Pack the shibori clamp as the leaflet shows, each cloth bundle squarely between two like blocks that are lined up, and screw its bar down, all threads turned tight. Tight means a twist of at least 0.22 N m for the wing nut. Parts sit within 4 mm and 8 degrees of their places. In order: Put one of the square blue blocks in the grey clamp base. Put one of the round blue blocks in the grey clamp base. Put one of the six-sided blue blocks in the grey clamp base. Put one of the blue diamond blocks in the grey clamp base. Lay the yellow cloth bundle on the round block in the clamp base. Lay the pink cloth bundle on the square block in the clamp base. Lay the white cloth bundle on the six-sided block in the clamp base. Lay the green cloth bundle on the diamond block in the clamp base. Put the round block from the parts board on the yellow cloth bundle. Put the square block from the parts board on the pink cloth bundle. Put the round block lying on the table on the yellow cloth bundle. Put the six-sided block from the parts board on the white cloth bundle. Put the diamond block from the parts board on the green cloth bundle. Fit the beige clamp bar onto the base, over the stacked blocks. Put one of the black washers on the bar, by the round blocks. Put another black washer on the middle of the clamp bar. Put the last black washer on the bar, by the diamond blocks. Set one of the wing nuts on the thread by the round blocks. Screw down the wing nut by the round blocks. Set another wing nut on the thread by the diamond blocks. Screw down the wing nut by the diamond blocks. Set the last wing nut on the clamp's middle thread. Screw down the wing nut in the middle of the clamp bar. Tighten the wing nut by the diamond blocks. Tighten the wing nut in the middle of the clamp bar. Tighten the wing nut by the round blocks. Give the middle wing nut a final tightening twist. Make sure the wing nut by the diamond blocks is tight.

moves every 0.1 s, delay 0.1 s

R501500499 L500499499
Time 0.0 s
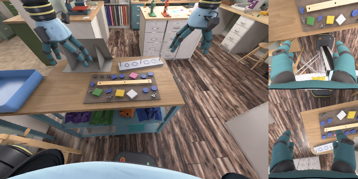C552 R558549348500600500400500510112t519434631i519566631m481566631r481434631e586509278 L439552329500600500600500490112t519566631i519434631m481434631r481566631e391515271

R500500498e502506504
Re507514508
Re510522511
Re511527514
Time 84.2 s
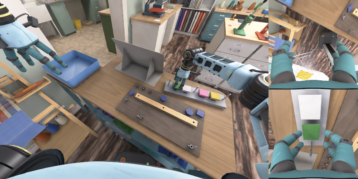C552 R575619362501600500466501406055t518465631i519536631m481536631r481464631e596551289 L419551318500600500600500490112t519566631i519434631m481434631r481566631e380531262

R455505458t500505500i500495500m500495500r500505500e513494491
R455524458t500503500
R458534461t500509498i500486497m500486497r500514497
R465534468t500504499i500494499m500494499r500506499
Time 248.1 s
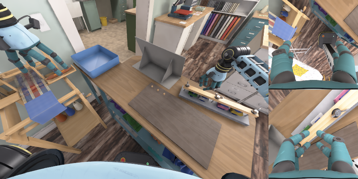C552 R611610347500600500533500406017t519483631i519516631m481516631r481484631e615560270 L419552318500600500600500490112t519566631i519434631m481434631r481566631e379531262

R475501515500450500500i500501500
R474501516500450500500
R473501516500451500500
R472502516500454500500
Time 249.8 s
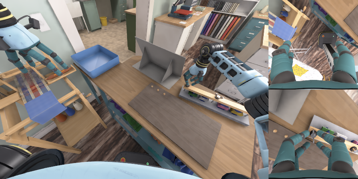C552 R593613359500600500599500485018t519483631i519517631m481517631r481483631e603561282 L419552318500600500600500490112t519566631i519434631m481434631r481566631e379531261

R500509499
R500505499t500504500i500495500m500496500r500504500
Rt500504500i500495500m500496500r500504500
R500501498t500504500i500495500m500496500r500504500
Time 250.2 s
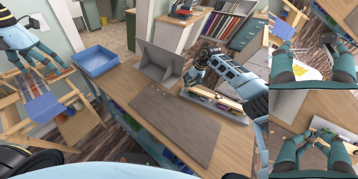C552 R593617359499600500599500486010t519487631i519513631m481513631r481486631e603562282 L419552318500600500600500490112t519566631i519434631m481434631r481566631e379531261

Rt500504500i500495500m500496500r500504500
R500501499500503500500t500504500i500495500m500496500r500504500
R500500499500522500500t500504500i500500499m500496500r500504500
R500500499500543500500t500499500i500500499m500501500r500504500
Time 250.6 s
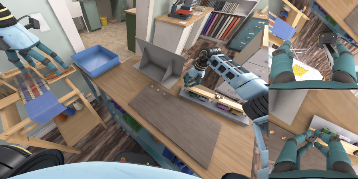C552 R593618358500600500599500486002t519491631i519509631m481509631r481490631e603562282 L419552318500600500600500490112t519566631i519434631m481434631r481566631e379531262

R500501499500560500500t500501499i500498499m500499499
R501501499500568500500t500511495i500485494m500482492r500512494
R501502499500571500500t500523489i500473485m500466482r500524485
R501502499500573500500t501530484i500468477m500456471r500530477
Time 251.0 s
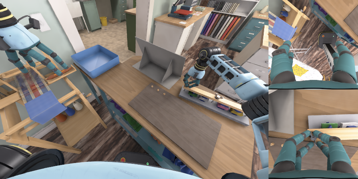C552 R593617359500600500578500438003t518486632i519505630m481517633r481496630e603563282 L419552318500600500600500490112t519566631i519434631m481434631r481566631e380531262

R501501499500573500500t501530483i500472479r500525481
R501501499500572500500t501528484
R501501498500565500500i500471478m500460472
R501501498500556500500
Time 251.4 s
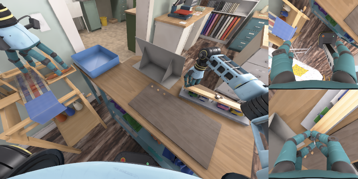C552 R593618359500600500511500401000t518488632i519502629m481513632r481499628e603564282 L419552318500600500600500490112t519566631i519434631m481434631r481566631e379531262

R501501498500550500500
R501501498500547500500
R500501498500546500500
R500501498500545500500
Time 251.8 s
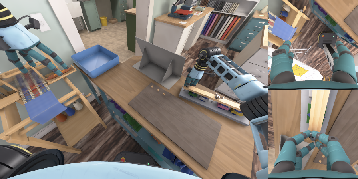C552 R593618359500600500461500408000t518488632i519502629m481513632r481499628e603564282 L419552318500600500600500490112t519566631i519434631m481434631r481566631e379531261

R500501498500545500500i500472479m500459472
R500501498500545500500
R500501498500546500500
R500501498500546500500i500473480m500459471r500524482
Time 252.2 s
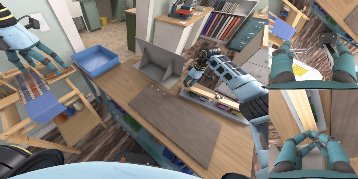C552 R593618359500600500419500441000t518488632i519502629m481514632r481499628e603565282 L419552318500600500600500490112t519566631i519434631m481434631r481566631e379531261

R500501498500546500500
R500501498500546500500
R500501498500546501500
R500501498500546501500
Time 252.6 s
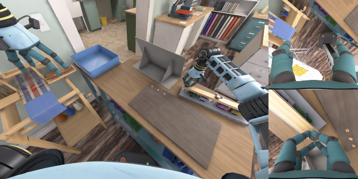C552 R593618359500600500401500485000t518487632i519501629m481514632r481499628e602566282 L419552318500600500600500490112t519566631i519434631m481434631r481566631e379531261

R500501498500546500500
R500501498500545500500t502531483i499477483m499457470r499520485
R500501498500534500500i499478484r499518487
R499501497i499478484r500516486
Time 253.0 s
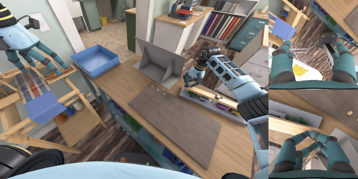C552 R593618359500600500405500531000t517484632i519499628m481515633r481507624e602566282 L419552318500600500600500490112t519566631i519434631m481434631r481566631e379531261

Rt502532482i499477483m499461472r500518486
Ri499475482m500465475r500520484
Ri499474481r500520485
Rt504531483i499474481m500464475
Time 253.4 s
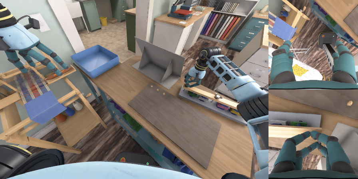C552 R594618359500600500411500546000t516486632i519501629m481510631r481503625e601566282 L419552318500600500600500490112t519566631i519434631m481434631r481566631e379531262

Ri498474481
Ri498474481
Rt502517493i499486492m500480489r500511493
R494501499t499500500i500499500m500500499r500501500
R494500499500494501500t500498500i500502500m500502500r500498500
R494500499500481500500t501496500i500504500m500505500r500496501
R494500499500475500500t502492499i500515501m500512500r500488503
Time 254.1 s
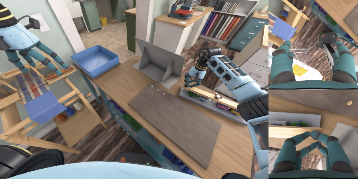C552 R594618359500600500411500546002t515484632i519503629m481510632r481501625e601566282 L419552318500600500600500490112t519566631i519434631m481434631r481566631e379531262

R494500499500479500500t502492499i500518501m500514500r500485504
Rt502498499i500520501m500518501r500487504
Ri500518502m500521503r500490503
Rt501503500i500504501m500523504r500493502
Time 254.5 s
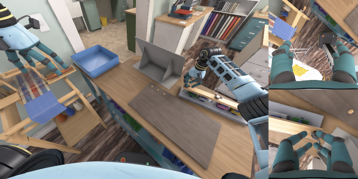C552 R593618359500600500404500527025t517477631i519518630m481508627r481487629e602566282 L419552318500600500600500490112t519566631i519434631m481434631r481566631e379531261

Ri500498501m500524504
Ri500495500m500521503
Rm500503501
Ri500498500m500492500
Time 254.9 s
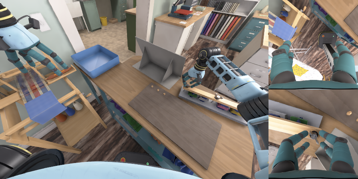C552 R593618358500600500403500525027t518480631i519523631m481527631r481481631e602566282 L419552318500600500600500490112t519566631i519434631m481434631r481566631e379531261

Rm500489500
R501499499
hold
R500499498500497500500m500498500
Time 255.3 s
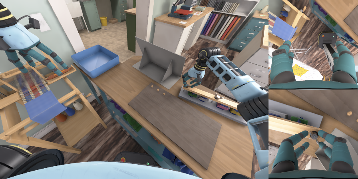C552 R593618359500600500403500525024t518480631i519520631m481522631r481481631e602566282 L419552318500600500600500490112t519566631i519434631m481434631r481566631e379531261

R500499498500485500500
R500500499500470500500
R500500499500458500500m500499500
R499499498500455500500
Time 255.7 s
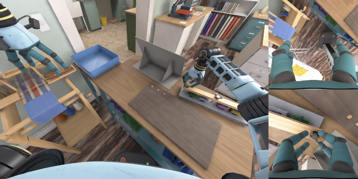C552 R593618358500600500401500512024t518480631i519520631m481521631r481481631e602566282 L419552318500600500600500490112t519566631i519434631m481434631r481566631e379531261

R499495497500466500500
R500492496
R501496497
R501502497t500505500i500495500m500495500r500504500
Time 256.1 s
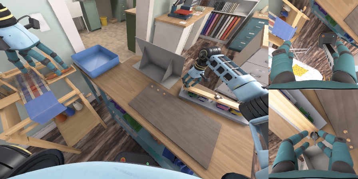C552 R592617358500600500403500474024t518480631i519520631m481520631r481481631e603565282 L419552318500600500600500490112t519566631i519434631m481434631r481566631e379531261

R501505498
Rt500505500i500495500m500495500
Rt500505500i500495500m500495500r500504500
Rt500505500i500495500m500495500r500504500
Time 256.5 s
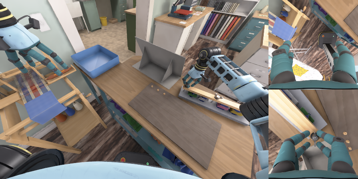C552 R593617358500600500404500471015t518485631i519516631m481516631r481484631e603565282 L419552318500600500600500490112t519566631i519434631m481434631r481566631e379531261

R500500499t500505500i500495500m500495500
R500501499t500505500i500499500m500501500r500504501
Rt500505500i500501500m500501500r500504501
R501501499500501500500t500505500r500504501
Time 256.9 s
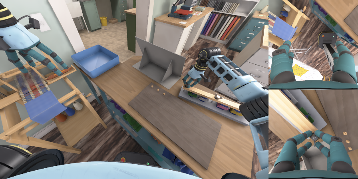C552 R593618358500600500404500471006t518490631i519512631m481513632r481487631e603565282 L419552318500600500600500490112t519566631i519434631m481434631r481566631e379531262

R501500499500509500500r500506500
R501500499501519500500t500501499i500497499m500497499r500502499
R500500499501527500500t500509495i500484493m500483493r500514492
R500500499501529500500t500518489i500471484m500470483r500525483
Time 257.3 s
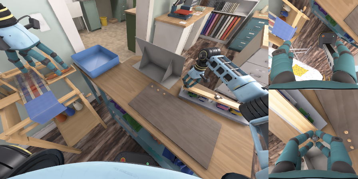C552 R593618358500600500402500478003t518494631i519513631m481515632r481493631e603566282 L419552318500600500600500490112t519566631i519434631m481434631r481566631e379531262

R500500499500522500500t501524484i500467478m500461475r500531477
Rt501526483i500472481m500460474r500523483
Rt501526484i500475483m500460475r500520486
Ri500476484m500460474r500519486
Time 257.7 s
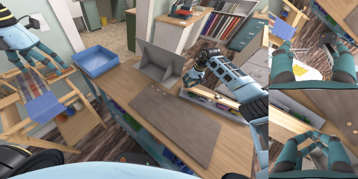C552 R593618358500600500400500501000t517491631i519505629m481517632r481502626e603566282 L419552318500600500600500490112t519566631i519434631m481434631r481566631e379531262

hold
hold
hold
R501499500t501514493i500487493m500477490r500510494
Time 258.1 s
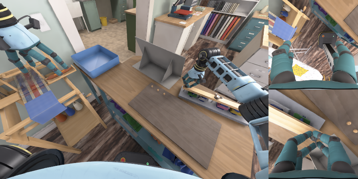C552 R593618358500600500400500503000t517491631i519505629m481517632r481502626e603566282 L419552318500600500600500490112t519566631i519434631m481434631r481566631e379531262

R501498500500501500500t500499500i500499500m500501500r500501500
R501498500500490500500t500498500i500502500m500502500r500498500
R501498500500480500500t500496500i500504500m500504500r500496500
R501498499500480500500t501489499i500510500m500508499r500485501
Rt501490500i500512500m500507499r500480502
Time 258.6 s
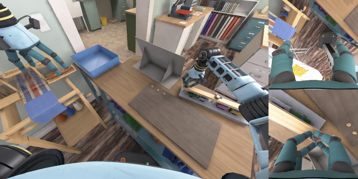C552 R593618358500600500400500498003t517489631i519508630m481519632r481500627e603566282 L419552318500600500600500490112t519566631i519434631m481434631r481566631e379531262

Rt501494500i500512501m500501499r500483503
R500499499i500506501m500496499r500491502
Ri500501501
Rr500499501
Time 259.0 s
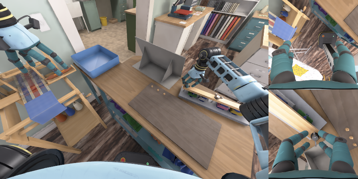C552 R593618358500600500401500483025t518480631i519521631m481523631r481482630e603566282 L419552318500600500600500490112t519566631i519434631m481434631r481566631e379531262

R499498498500496500500r500499501
R496493497500490500500m500499500
R496494497500487500500
R496499498
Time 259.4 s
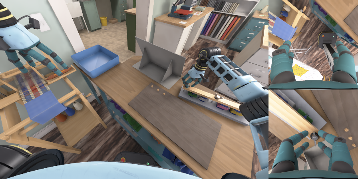C552 R593617358500600500402500480024t518480631i519520631m481521631r481480631e603565281 L419552318500600500600500490112t519566631i519434631m481434631r481566631e379531261

R498504498t500505500i500495500m500496500r500505500
R499505499
Rt500505500i500495500m500496500r500505500
Rt500505500i500495500m500496500r500505500
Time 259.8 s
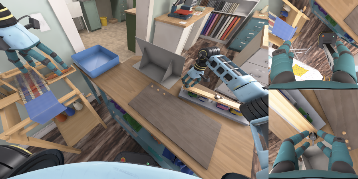C552 R592617357500600500404500472020t518482631i519518631m481519631r481482631e603565282 L419552318500600500600500490112t519566631i519434631m481434631r481566631e379531262

R501501498t500505500i500495500m500496500r500505500
Rt500505500i500495500m500496500r500505500
Rt500506500i500495500m500496500r500505500
R500500499t500505500i500495500m500496500r500505500
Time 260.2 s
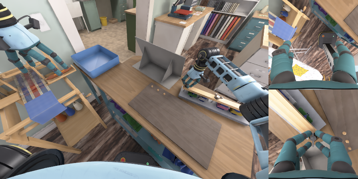C552 R592618357500600500404500471006t518489631i519512631m481514631r481488631e603566281 L419552318500600500600500490112t519566631i519434631m481434631r481566631e379531261

R500500499500505500500t500501500i500495500m500496500r500505500
R499500499501514500500i500499500m500496500r500503500
R499500499501523500500m500496500r500500499
R500500499500529500500t500507497i500492496m500494497r500508496
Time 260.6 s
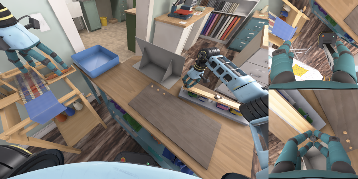C552 R592618357500600500403500476002t518491632i519508632m481510631r481492632e603566281 L419552318500600500600500490112t519566631i519434631m481434631r481566631e379531262

R500500499500526501500t500518491i500478488m500480489r500521488
R500501499t501527485i500468479m500467478r500531479
R499501499500509500500t501530482i500470478m500461473r500529479
R499500499500504500500t501529483i500472480r500526481
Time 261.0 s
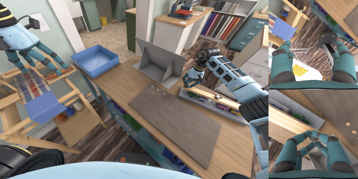C552 R592618357500600500400500501000t517488632i519503629m481513632r481498629e603566281 L419552318500600500600500490112t519566631i519434631m481434631r481566631e379531262

Ri500473480r500525482
Rm500461473
hold
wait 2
Rt501523488i500479486m500469482r500520487
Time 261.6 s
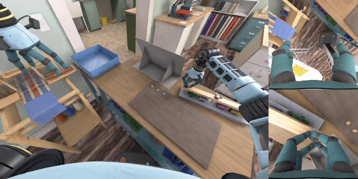C552 R592618357500600500400500504000t517488632i519502629m481513632r481499628e603566281 L419552318500600500600500490112t519566631i519434631m481434631r481566631e379531262

R499499499500500500500t501508497i500492496m500489495r500507496
R499499499500490500500t500499500i500501500m500501500r500499500
R499499499500481500500t500497500i500503500m500503500r500497500
R499499499500481500500t500495500i500505500m500505500r500496500
R500499499t501490498i500515500m500510499r500485500
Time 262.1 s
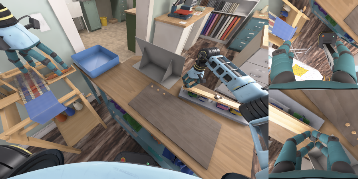C552 R592618357500600500400500496002t517486632i519505630m481514632r481495630e603566281 L419552318500600500600500490112t519566631i519434631m481434631r481566631e379531262

R500499499t501494499i500518501m500505500r500483501
Ri500512501m500502499
Ri500505501r500494501
Rt501501500r500500501
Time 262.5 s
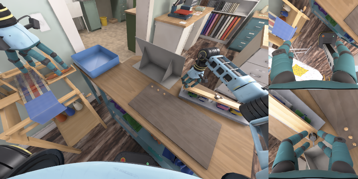C552 R592618357500600500401500485025t518479631i519520631m481521632r481480630e603566281 L419552318500600500600500490112t519566631i519434631m481434631r481566631e379531261

hold
Rr500501500
R500494499
R500484499
R504477496500499500500
R510475492500497500500
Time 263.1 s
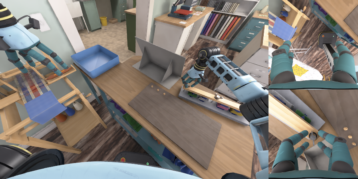C552 R591617357500600500401500485024t519480631i519520631m481520631r481480631e603565282 L419552318500600500600500490112t519566631i519434631m481434631r481566631e379531261

R521481486500493500500
R533489479500488500500
R543497473500483501500t500503499i500496499m500496499r500504499
R548501469500479500500t500511496i500484494m500485494r500516494
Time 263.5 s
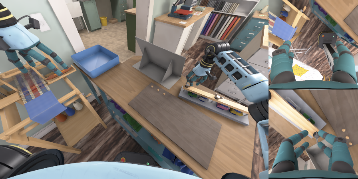C552 R595610355500600500402500481024t519480631i519520631m481520631r481480631e608563278 L419552318500600500600500490112t519566631i519434631m481434631r481566631e379531261

R551503467500477500500t500505498i500493498m500494498r500507498
R550503467499476500500t500511496i500483494m500484494r500517494
R550503468499477500500t500499501i500500501m500500501r500500501
R548504469499478500500t500495503i500508504m500507504r500492504
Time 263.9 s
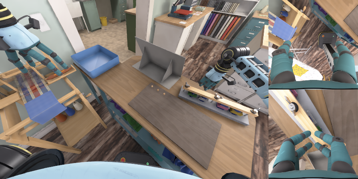C552 R610610346500600501409500459008t519487629i519511628m481511628r481490628e616562268 L419552318500600500600500490112t519566631i519434631m481434631r481566631e379531262

R545504471500482500500i500511504r500489504
R538504475500486500500m500507503
R528503481500490500500
R516501489
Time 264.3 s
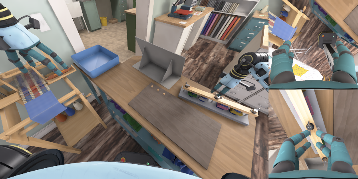C552 R627612336499600500421500438016t519483631i519516631m481516631r481484631e621561259 L419552318500600500600500490112t519566631i519434631m481434631r481566631e379531262

hold
hold
hold
hold
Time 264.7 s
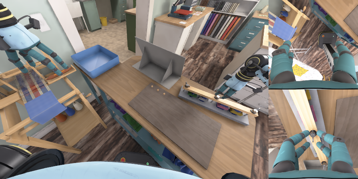C552 R631612334499600500425500434017t519483631i519517631m481517631r481483631e622561257 L419552318500600500600500490112t519566631i519434631m481434631r481566631e379531262

R500506499500500499500
R500512499
R500515499
R500514500500499500500t500506500i500496500m500495500r500504500
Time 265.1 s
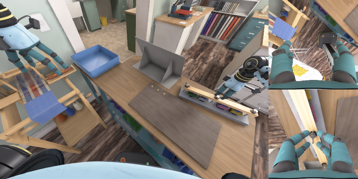C552 R631615334500600500425500434017t519483631i519517631m481517631r481483631e622561257 L419552318500600500600500490112t519566631i519434631m481434631r481566631e379531262

R500509500
R500505499t500506500i500496500m500495500r500504500
Rt500506500i500496500m500495500r500504500
Rt500506500i500496500m500495500r500504500
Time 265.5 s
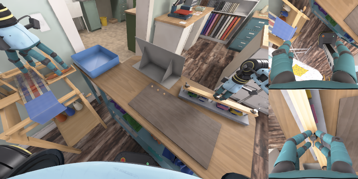C552 R631618334500600500425500433008t519489631i519513631m481512631r481487631e622562258 L419552318500600500600500490112t519566631i519434631m481434631r481566631e379531262

Rt500506500i500496500m500495500r500504500
R499500499t500500499i500496500m500495500r500504500
Ri500496500m500499499r500504500
Ri500501500m500500499r500505500
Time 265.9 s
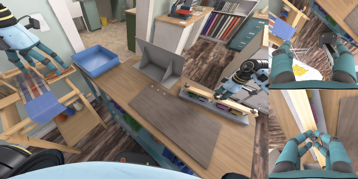C552 R631618334500600500425500433002t519491632i519509631m481508632r481491631e622562257 L419552318500600500600500490112t519566631i519434631m481434631r481566631e379531262

Rt500509497i500494497m500491496r500507497
R500501499t500518492i500480489m500477488r500520488
Rt500525486i500469479m500466478r500531478
R499500499500502500500t500525485i500467477m500464475r500533476
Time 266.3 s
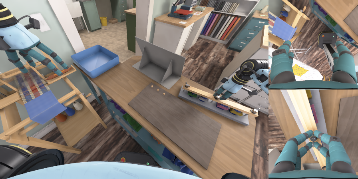C552 R631618334500600500425500433000t519493631i519508630m481508631r481493631e622562257 L419552318500600500600500490112t519566631i519434631m481434631r481566631e379531262

R499500499500510500500m500465475r500532477
R499500499500520500500
R499500499500527500500i500469478
R499500499500529500500i500470479r500530478
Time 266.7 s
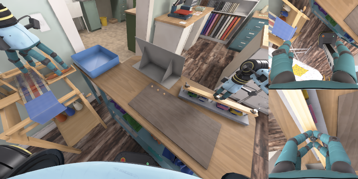C552 R631618334500600500418500442000t519492631i519505630m481508631r481495630e622562258 L419552318500600500600500490112t519566631i519434631m481434631r481566631e379531262

R499501499500523500500i500472480r500528479
Ri500474482m500461473r500526481
R499501499t501529483i500476483r500524482
hold
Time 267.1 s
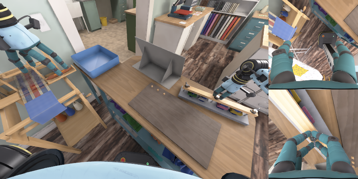C552 R631618334500600500409500459000t517489632i519502629m481512632r481498629e622563258 L419552318500600500600500490112t519566631i519434631m481434631r481566631e379531262

hold
hold
Rt502530483i500478484m500460472r500523483
hold
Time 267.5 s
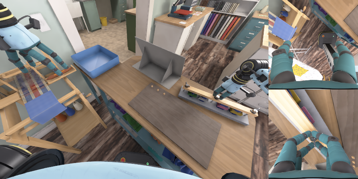C552 R631618334500600500408500460000t517489632i519502629m481512632r481498629e622563258 L419552318500600500600500490112t519566631i519434631m481434631r481566631e379531262

hold
hold
hold
hold
